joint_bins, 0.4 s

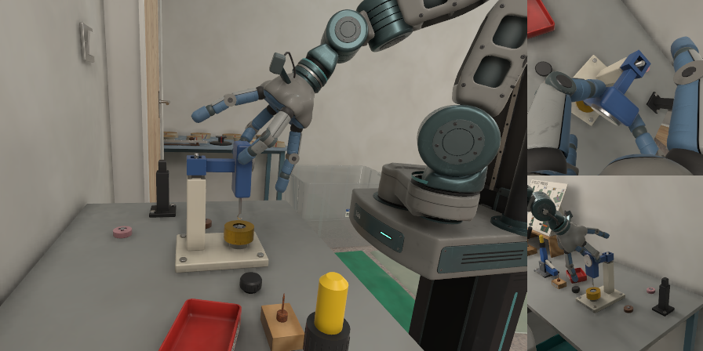R joints -68 106 -22 140 -25 26 70, 463 54 196, 63 -1 -78, 0 -100 1, 43, tips 0 -29 156, 97 0 156, 0 32 157, -98 0 156. Torso joints 533. Base. Camera 564 603 297, -24 -94 -25, -97 23 6

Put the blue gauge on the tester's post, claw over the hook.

119 133 137 126 132 121 127 45 128 128 128 128 128 128 128 128 128 128 128 128 128 128 128 128
